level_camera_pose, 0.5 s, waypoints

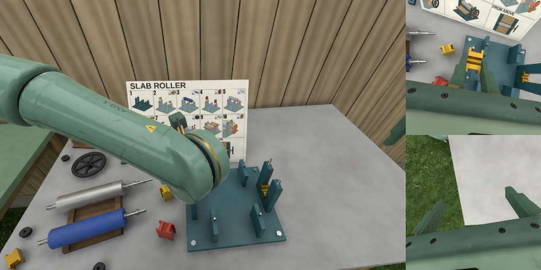R 391 262 206, 0 100 1, -24 -1 97, 110. L -24 358 263, -5 82 57, 99 -1 10, 25. Base. Head -6 43. Camera 566, 0 68 73, 100 0 0
R598565301500600501476499597110 L494589316495582557599499510025 B500500500 E500500

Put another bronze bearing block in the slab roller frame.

L493598316495584553599500510018
